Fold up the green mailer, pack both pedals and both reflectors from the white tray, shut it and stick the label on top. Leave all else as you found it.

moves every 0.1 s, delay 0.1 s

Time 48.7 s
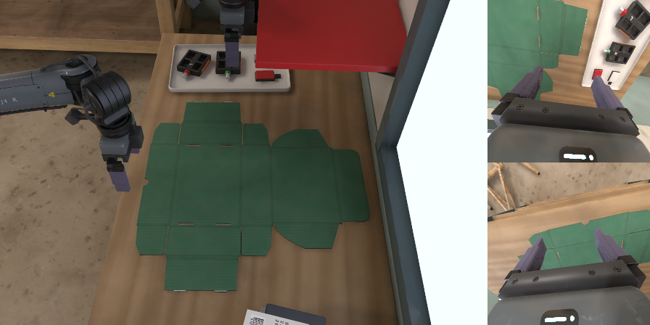C551 R434709410500600500505500600094e351656406 L490684480500600500505500600094e420655530

hold
R500498500 L500498500
R500492500e500492500 L500492500e500492500
R500484500e500484502 L500484500e500483500
R500479500e500479500 L500478500e500479500
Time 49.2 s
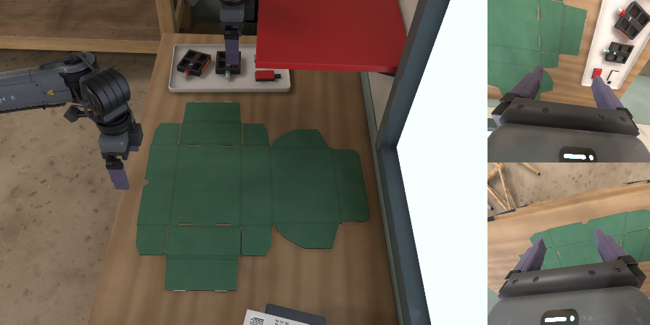C551 R434706410500600500505500600094e351654405 L490681480500600500505500600094e420654530

R500475500e500478494 L500475500e501479499
R500475500e500479494 L500475500e501479499
R500479500e500480499 L500479499e501480500
R500482501e500481502 L500482500e500480500
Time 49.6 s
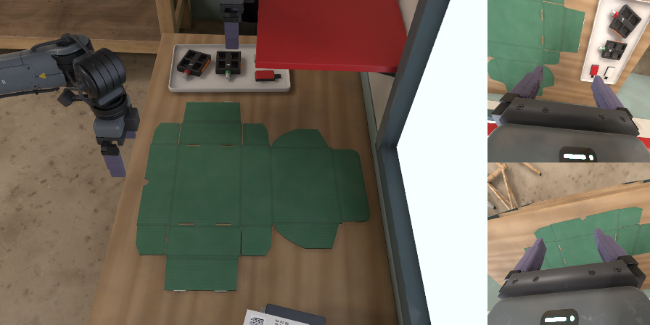C551 R434695410500600500505500600094e351645403 L490670480500600500505500600094e420645530

R500481500e500481501 L500482500e500480500
R500481499e500481501 L500481500e500480500
R500480499e500480500 L500480500e500480500
R500482500e500481502 L500481500e500480500
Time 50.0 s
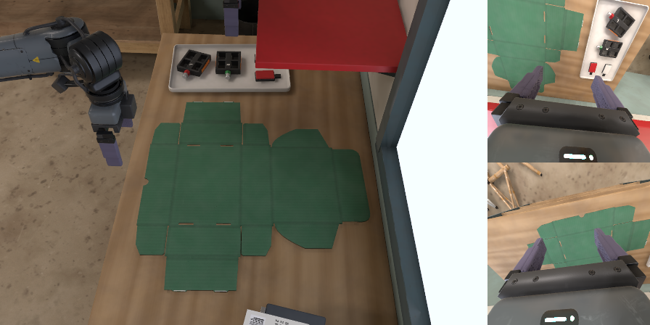C551 R434686410500600500505500600094e351636404 L490662480500600500505500600094e420636530

R500486500e500482507 L500486500e498481500
Re500489507 L500494500e498488500
R500499501
hold
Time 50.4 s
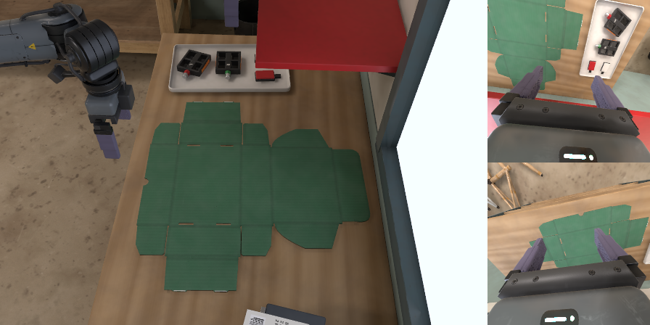C551 R434682410500600500505500600094e351629406 L490657480500600500505500600094e420628530

L500499500
hold
hold
L500502502
L499508506501499498500
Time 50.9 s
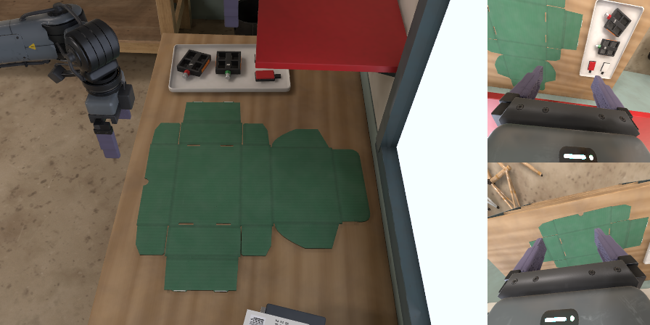C551 R434682410500600500505500600094e351629406 L490657480500600500505500600094e420628530

L497518512503497497500e491506512
L494527518504495495500e485509517
L491534522504495494500e479511523
L484542525504495493500e474512529
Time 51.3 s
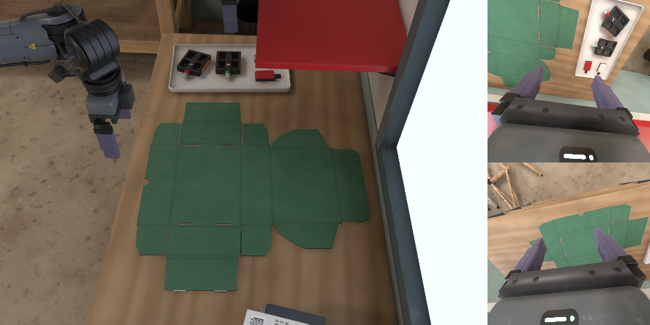C551 R434682410500600500505500600094e351629406 L489664485505600504500496600094e416631535

L476546526502495493500e470511534
L467547525500496495500e466509536
R500500500 L457547523498497497500e465506537
L448544520496498500500e464502537
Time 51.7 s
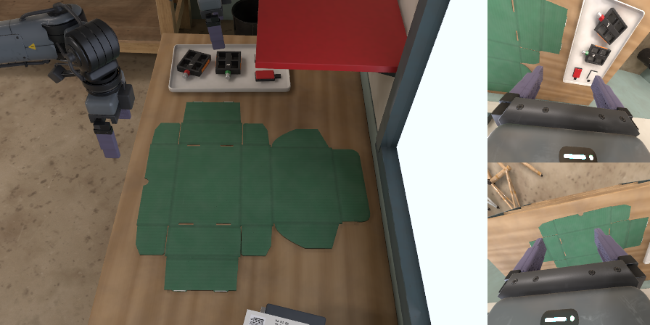C551 R434682410500600500505500600094e351629405 L478684496514599508493493599094e403636550

L441539518494499503500e465498534
L439533517494499506500e469496531
L441526516495498507500e473495526
L448519513495498508500e477495521
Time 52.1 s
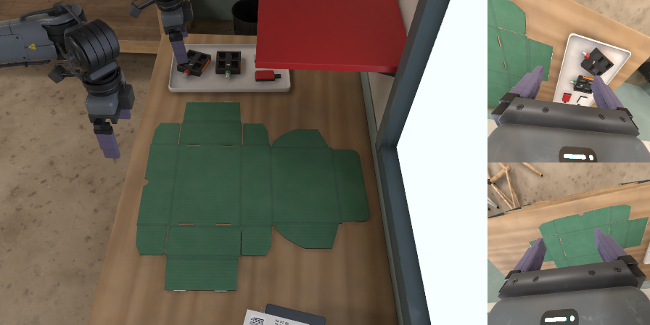C551 R434682410500600500505500600094e351629406 L453702504510599501491500600094e388635566

L459513510496499507500e483495514
L475507507498500505500e489497507
L489503503
hold
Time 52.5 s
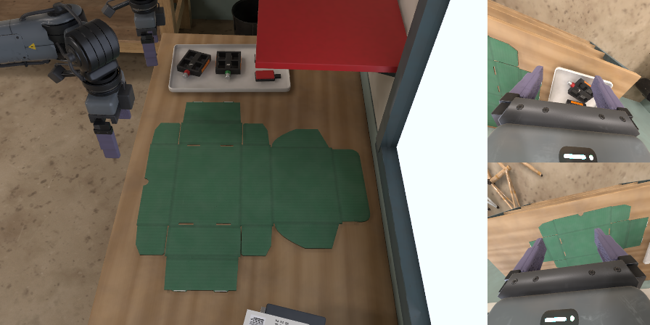C551 R434682410500600500505500600094e351629406 L435708509501600496489504599094e381633574

hold
hold
R501500500
R503500500499500500500
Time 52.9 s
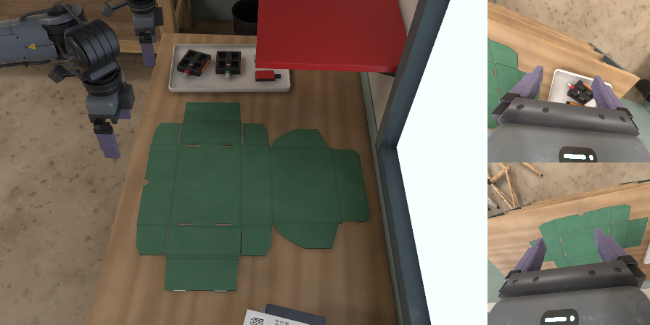C551 R434682410500600500505500600094e351629406 L434708509500600496489504599094e380633574

R507501500498499499500e503501498
R511501500497499498500e504502499
R515501501495499498500e507502497
R520502502494498497500e509501494
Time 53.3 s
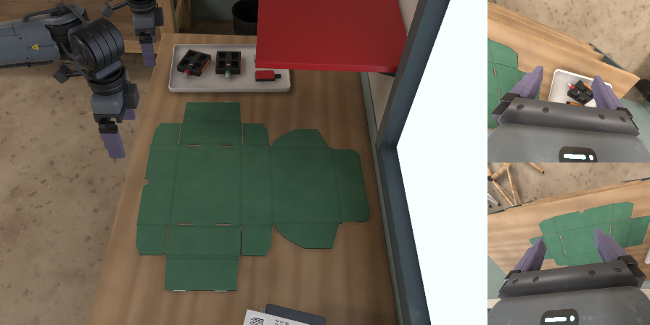C551 R437682410501600497504503600094e353629405 L434708509500600496489504599094e380633574

R524502504494498496500e512502494
R528501507494498494500e513502493
R530502510494497493500e514502492
R532502514495496491500e516502492
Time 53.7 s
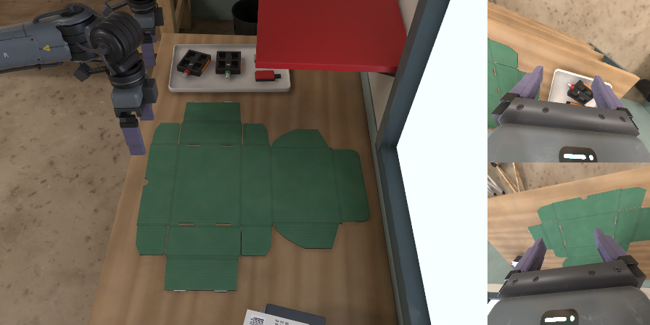C551 R447683412507599487502512599094e358630401 L434708509500600496489504599094e380633574

R533503518496496490500e517501492
R532504522498496490500e517500491
R530505527500495490500e518500491
R526506530502494490500e518499490
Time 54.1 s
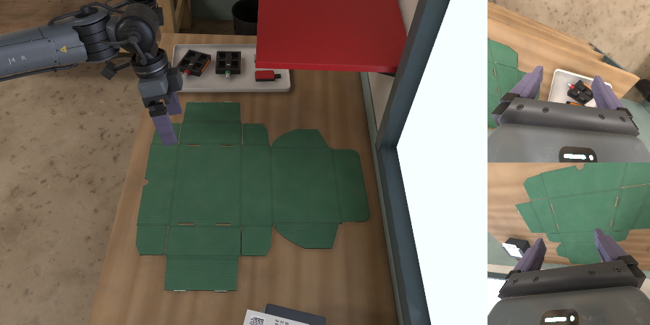C551 R462684419522596481498520598094e366630396 L434708509500600496489504599094e380633574

R519509532504494492500e519498490
R512512534506494494500e519498491
R505514533507494496500e518497490
R497516530508495499500e517496490
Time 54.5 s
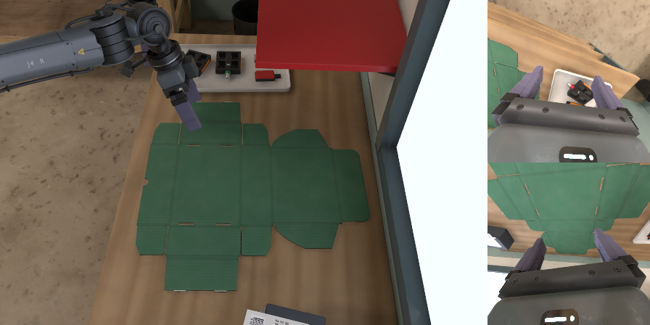C551 R471688433535593488492516598094e376629391 L434708509500600496489504599094e380633574

R489519525508495503500e517495490
R483520520508496506500e517495491
R478519513507497508500e515495491
R473519506505498510500e514494491
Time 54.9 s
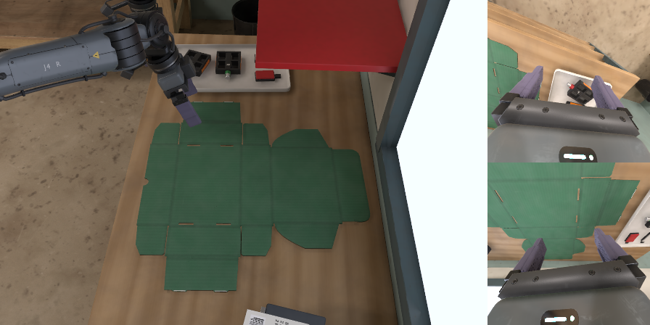C551 R467696444533595501485505599094e384627386 L434708509500600496489504599094e380633574

R471518500504500511500e513494491
R472515495503501511500e512494492
R473512491501501511500e512495493
R475510489500502511500e511495495
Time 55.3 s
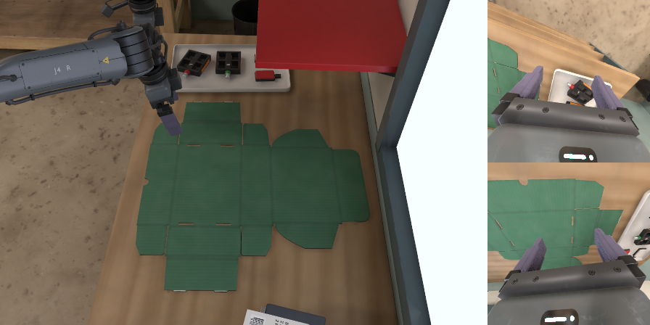C551 R455704445518598507484496599094e390624381 L434708509500600496489504599094e380633574

R478508488499502510500e509496496
R481506489498502508500e508496497
R486503491498502506500e506497498
R491502493499501505500e504498499
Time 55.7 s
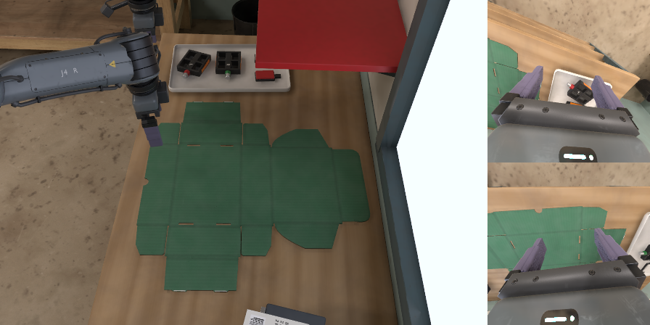C551 R445708440504600505488496599094e394622379 L434708509500600496489504599094e380633574

R496501496
hold
hold
hold
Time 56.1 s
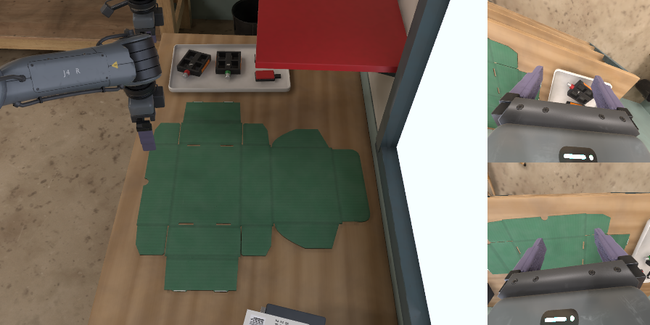C551 R442708438500600504489496599094e395621378 L434708509500600496489504599094e380633574

B501498499
B504489496
B509476491
B513463485
B517453481
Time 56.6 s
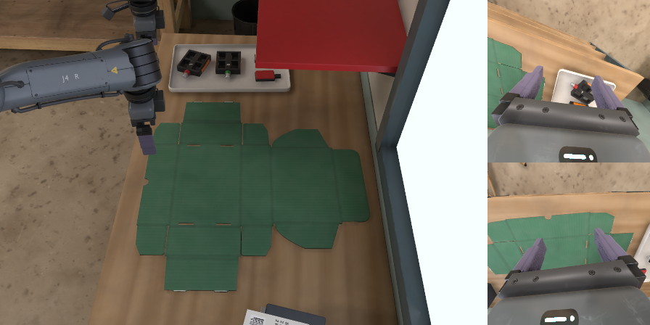C551 R443708433500600504490496599094e395621373 L436708504500600496491504599094e383633569

B519447479
B519446479
B517450480
B515457483
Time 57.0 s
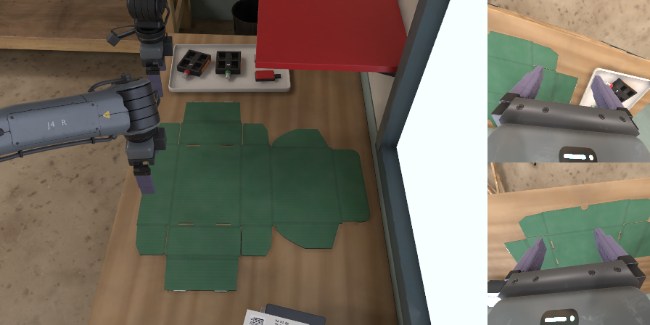C551 R446708404500600504496496600094e394621349 L444708476500600496497504600094e395633545

B512468487
L500500502 B507481492
hold
hold
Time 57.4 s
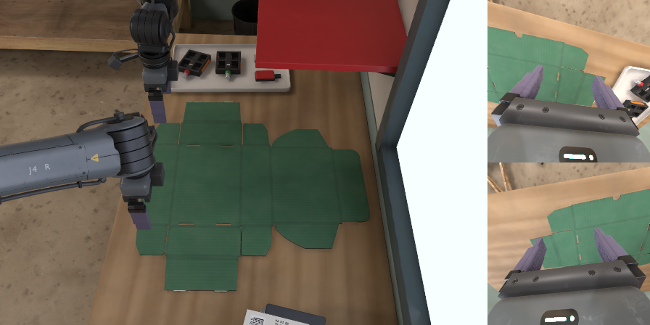C551 R447708385500600504500496600094e393621333 L448708457500600496501504600094e402633528

hold
hold
hold
hold
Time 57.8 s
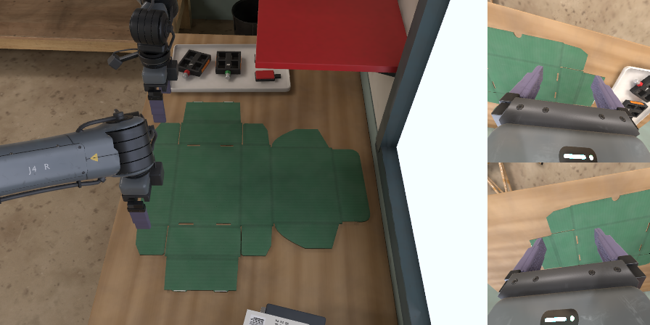C551 R447708387500600504500496600094e393621333 L447708459500600496501504600094e402633529

R500520496 L500520502
R500540491 L500540504
R499547490 L501546508
R500545490 L501544506
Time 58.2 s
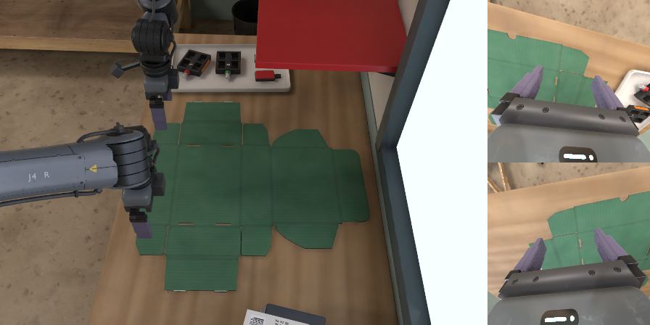C551 R447717385500600504501496600094e392622334 L447717459500600496501504600094e408632532

R500537494 L501537503
R500527500 L501527500
R500516503 L500516499
R500508504 L499508497
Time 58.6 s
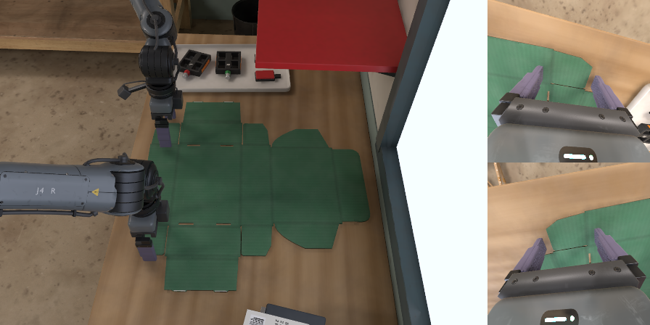C551 R447734382500600504500496600094e394624338 L448734461500600496501504600094e415632531

R500503505 L500503494
R499503508 L500502491
R499502509 L500502492
R498502507502500500500 L499502494
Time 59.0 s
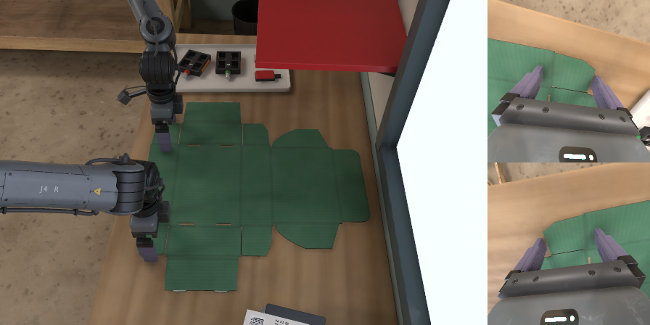C551 R447735383500600502501498600093e395625340 L447735459500600497501503600093e415632529

R493500505 L494501495
R486499503502501500500 L488500495
R475499501e487495490 L478499495499501500500e497498505
R469500501501502500500e484493488 L472499495499502500500
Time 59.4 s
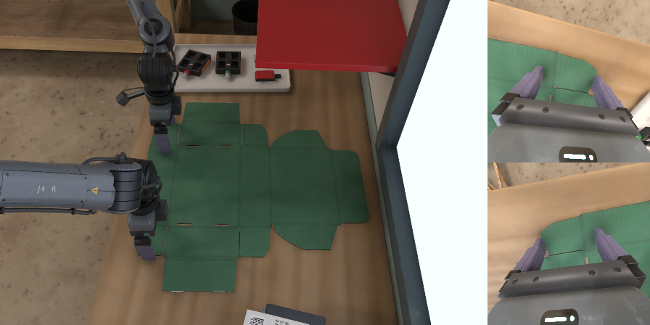C551 R445735384500600503501497600094e393625339 L446735458500600497501503600094e414633529

R468500501501502500500 L473500494499502500500
R468500501502502500500 L473500494499502501500
R473499501 L478500495
R480500501501501501500 L483499496499501500500
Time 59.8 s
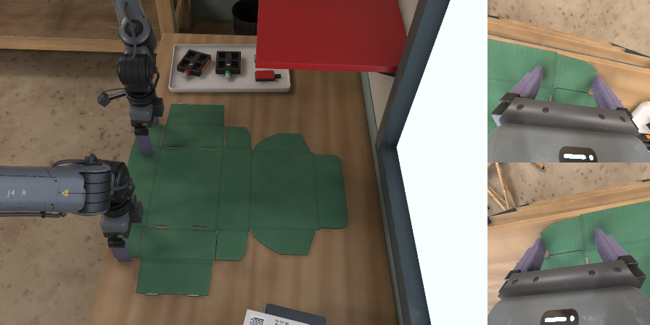C551 R432735383501600503504497600094e385622334 L435735457500600497504503600094e412632531

R490499498 L491499502499501500500
R496497495501499500497 L499496506499501500497
R498488498499494498500 L507488501499504500500
R498481506496486496487 L514481491499508499488
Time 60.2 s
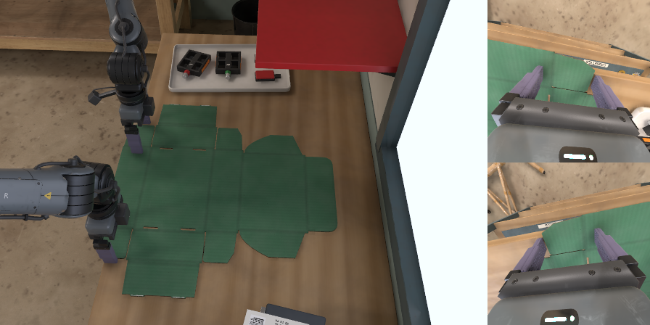C551 R426734382500600504504496600094e382620331 L430734458500600496506503600094e411631533

R497487516492474493500 L526486481500515498500
R497496524489464490488e521500499 L536494474500521497492
R496499527488461489500 L540497470500523497500
R496499525488461489490e527505509 L539498471500523497491e534501469
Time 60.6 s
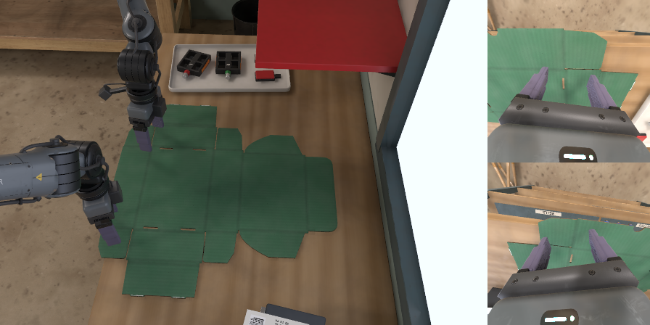C551 R425729388511599495467509594071e386619329 L441729450502600495528504596074e418632529

R495499525488460489500e519510516 L538499471500523497500e536498469
R495499528488459488500e519514523 L539499470500524497500e535496467
R495499529487458488490e530513529 L536504472500522497495e532494466
R496500527487457487500e534512533 L531513477500518498500
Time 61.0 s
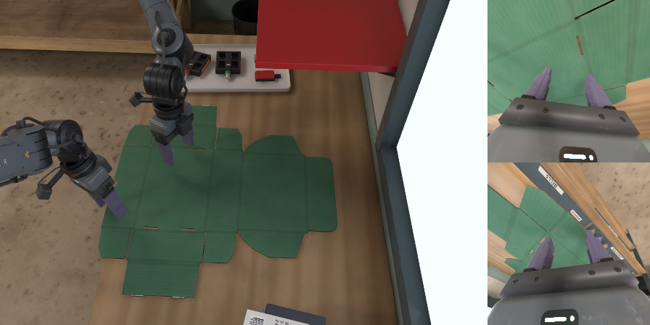C551 R423729400533594490423532555061e396623336 L459728437505600494561502580065e433632514

R498508522489465489500e513513530 L521517485500512499500
R497522515494480494500e489514524 L508515493
R495523509498492498500e486510516 L499512500
R497511503499498500500 L499508501
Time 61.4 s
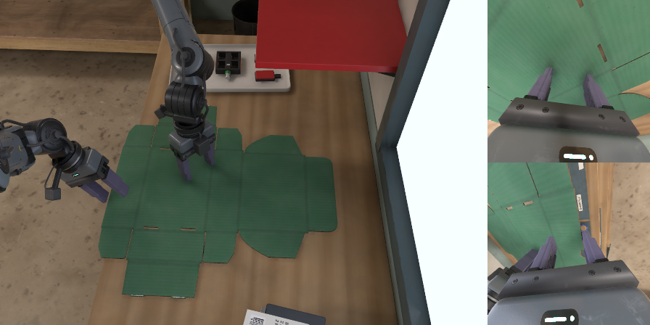C551 R422733410550587497413550506051e402628348 L468734430506600493574500567060e441629502

R499502500 L499508501
hold
L499508501499500499500
hold
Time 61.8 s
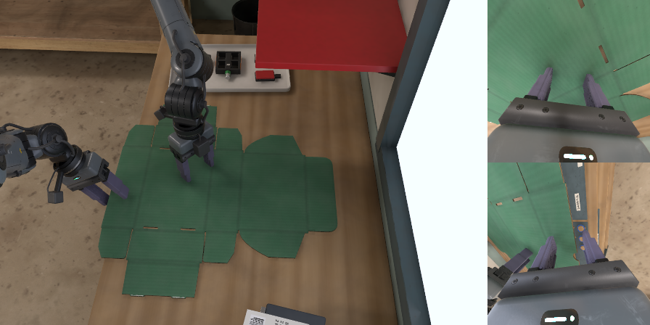C551 R422736411550587497413550504051e400629350 L468734430506600493574500567060e441629501

hold
R507497498
R514493497
R513485497
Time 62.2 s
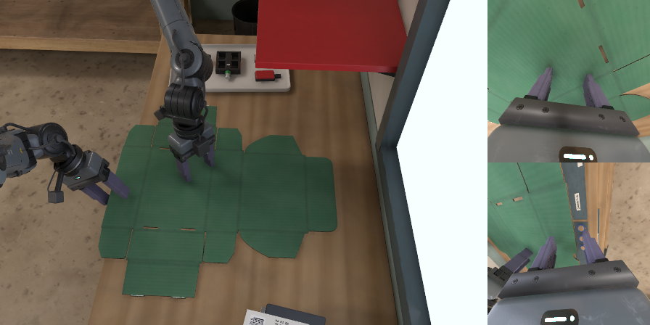C551 R423736411550587497413550504051e401629350 L468734430506600493574500567060e441629502

R508476499
R515472499500500499500
R520473499500500499493
R524477499
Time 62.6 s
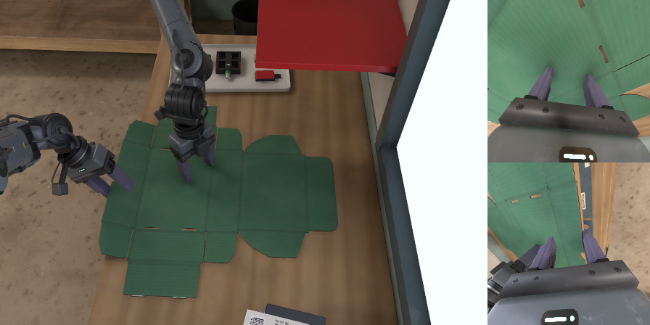C551 R427727410549587497413549504052e404626345 L468734430506600493574500567060e441629502

R526483499e512491491
R527489499501500499500e510492492
R527494498501500501500
R528499499500501502500
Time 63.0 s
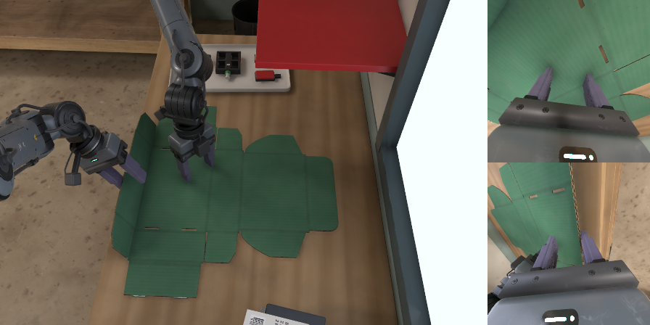C551 R436719410549587498413549504046e408622340 L468734430506600493574500567060e441629502

R528504499500501503500
R525510499500500506500
R523514498501500508500
R520516498501500509500
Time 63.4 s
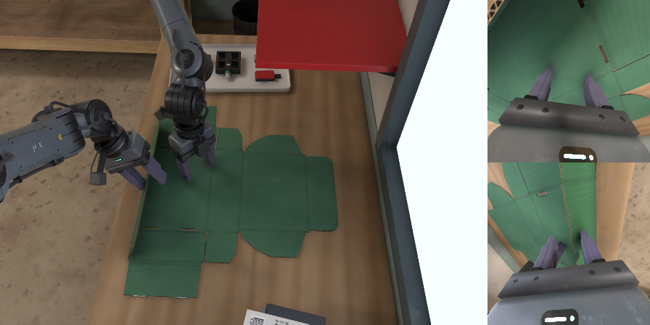C551 R447721410543590498410543504045e407621338 L468734430506600493574500567060e441629502

R515518498500500510500
R511518498500500510500
R510520498500501508500
R509521498500501505500
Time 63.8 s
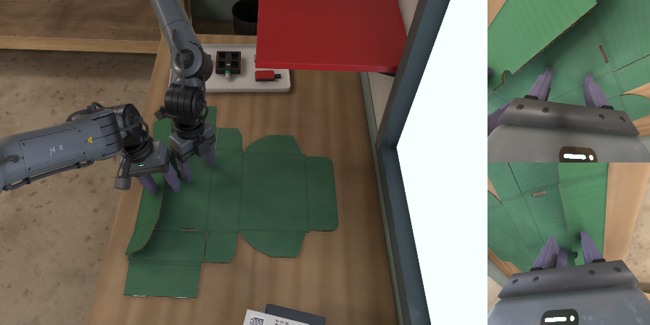C551 R452726409527596499404527504046e404624342 L468734430506600493574500567060e441629501

R507520498500501503500
hold
R505515498
R503505498500501495500
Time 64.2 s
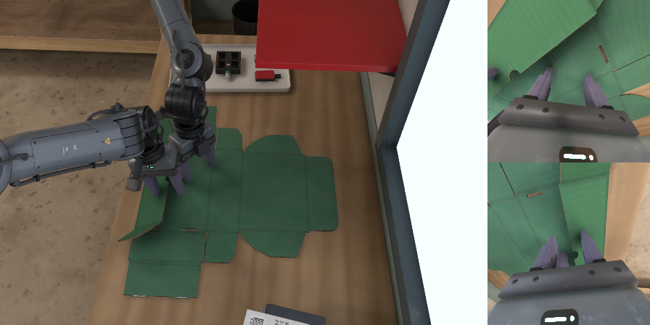C551 R454728409518598499402518504046e404627346 L468734430506600493574500567060e441629501

R499491498500501493500
R494478498
R489470497501504497500
R485468489507521499500
